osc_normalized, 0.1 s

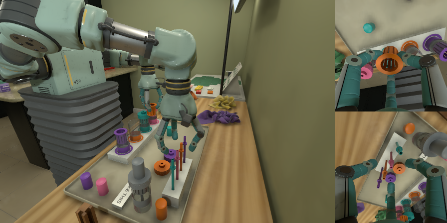R 627 -189 178, 0 0 -100, -100 1 0, 64, tips 0 -39 147, 35 20 147, -35 20 146. L 421 45 176, 1 0 -100, 24 -97 0, 34, tips 0 23 146, 24 -14 146, -21 -13 147. Base. Camera 739 -537 431, -35 85 -39, 93 37 -2

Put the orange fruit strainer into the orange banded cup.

[0.000, 0.000, 0.000, 0.000, 0.000, 0.000, 0.10, 0.000, 0.000, 0.000, 0.000, 0.000, 0.000, 0.000, 0.000, 0.000, -0.067, -0.081, 0.003, 0.002, -0.001, 0.034, 0.73, 0.000, 0.000, 0.000, 0.000, 0.000, 0.000, 0.000, 0.000, 0.000, 0.000, 0.000, 0.000]
